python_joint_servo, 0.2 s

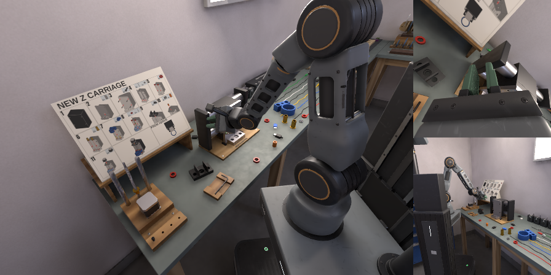R joints 62 8 143 -32 -37 147, 313 -356 207, 66 -59 -45, -17 -71 68, 17. Torso joints 479. Base. Camera 337 301 637, 0 -80 -61, -100 6 -8
arm.servo_j([1.090, 0.142, 2.489, -0.559, -0.637, 2.571])
arm.gripper.move(0.017)
torso.move(0.479)
base.move(0.000, 0.000, 0.000)

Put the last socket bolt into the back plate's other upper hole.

arm.servo_j([0.931, 0.139, 2.476, -0.504, -0.494, 2.583])
arm.gripper.move(0.020)
